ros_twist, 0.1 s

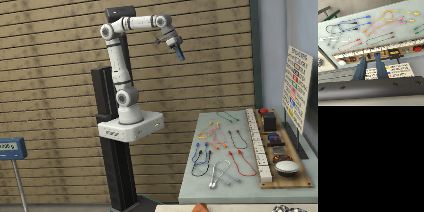R 442 96 1321, 32 15 -94, -41 91 0, 21. Base. Camera 1589 -1297 1534, -68 69 -25, 73 67 -12

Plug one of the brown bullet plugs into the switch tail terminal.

twist: {linear: {x: 0.000, y: 0.000, z: 0.000}, angular: {x: 0.00, y: 0.00, z: 0.00}}
gripper: {position: 0.021}
cmd_vel: {linear: {x: 0.228, y: -0.002}, angular: {z: 0.29}}
